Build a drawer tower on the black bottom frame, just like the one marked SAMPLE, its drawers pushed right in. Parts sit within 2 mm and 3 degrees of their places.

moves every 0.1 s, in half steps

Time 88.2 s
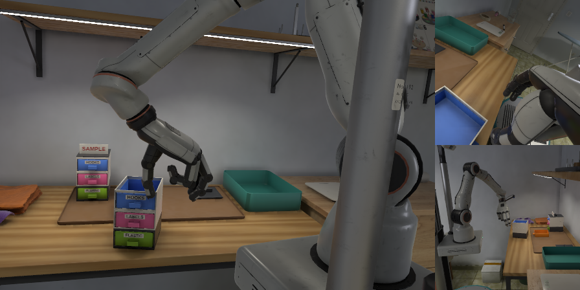C510 R479563446494598519597501525075t521517677i534614678m509614678r486557594l470555585e535447395

R545462544493464496500t500510500i500488500m500488500
R540480560493464496500t500509500i500488500m500488500
R534500574495464495500t500509500i500488500m500488500
R528514584497464495500t500510500i500488500m500488500
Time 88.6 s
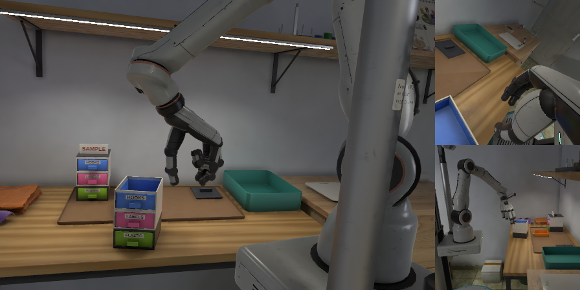C510 R487559458492599511586501551048t521529677i534598678m509598678r486557594l470555585e547443395

R528520592496464493500t500510500i500495500m500495500
R526522592496464493500t500510500i500496500m500496500
R526522592497464495500t500505499i499496499m500496499r499500499l500500499
R526520592499464496500t500501500i500498500m500498500r499500500l500501500
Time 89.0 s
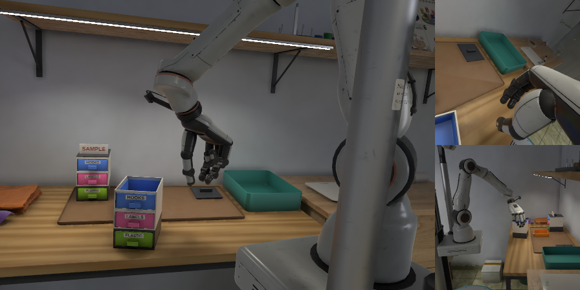C510 R493564478495600503569501573029t521540677i534591678m509591678r486557594l470555585e547443399

R524520593499464496500t500501500i500499500m500499500
R522520593498464494500t501511498i499496499m500496498r500501498l500500498
R521520598500464494500t500502500i500501500m500501500r500501500l501500500
R515518599500464494500
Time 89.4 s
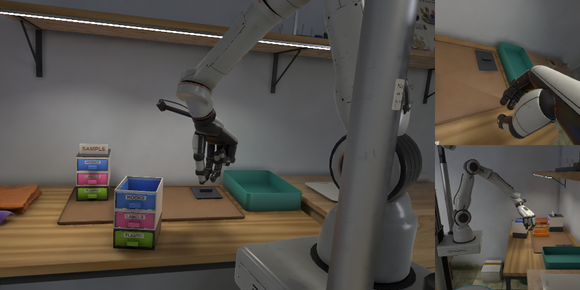C510 R498568498499600499546501589019t522547675i533587677m509587677r486557592l470556583e546445406

R512516600500464494500t499496501r500500501
R508516603503462495500i500501500
R508514601503464495500
R506512602503464495500
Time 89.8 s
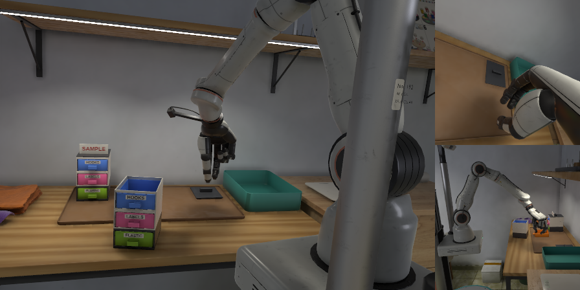C510 R500572520505600497519502598026t521543676i534590678m509590678r486557594l470556584e544449418

R507514606505464495500
R506514604505464495500
R504516604505464495500
R502518603505468495500
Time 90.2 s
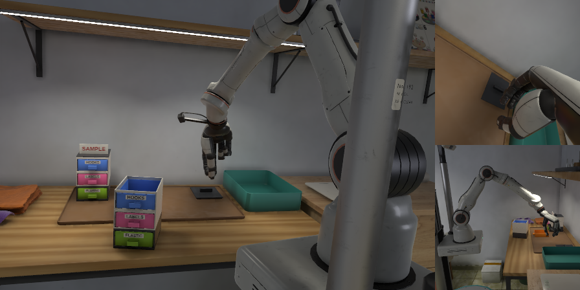C510 R501575543511599499491502600026t521543676i533591678m509590678r486557594l470556584e542457432

R496524598505474497500
R489530594506482498500
R485538578504490501500
R483540562504496501500
